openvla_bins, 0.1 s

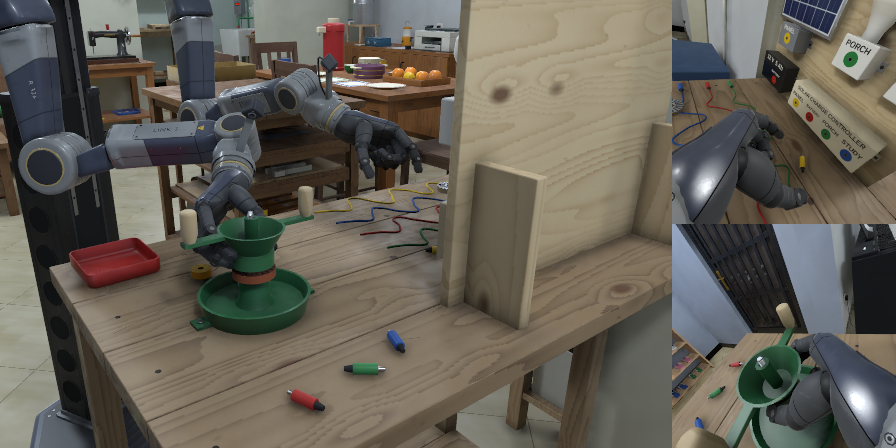R -115 32 768, 57 72 -39, -73 24 -64, 50, tips 13 14 124, 24 79 125, 6 79 125, -10 40 62, -21 40 56. L 98 -94 989, 28 83 -48, -94 13 -32, 50, tips 15 -2 125, 15 -92 125, 6 -43 75, -9 -40 66, -21 -39 60. Base. Camera 1209, 0 -93 -36

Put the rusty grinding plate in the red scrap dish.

128 114 122 128 128 128 93 128 128 128 128 128 128 128 128 128 128 128 128 128 128 127 128 128 128 128 128 128 133 128 128 128 128 128 128 128 128 128 128 128 128 128 128 128 128 128 128
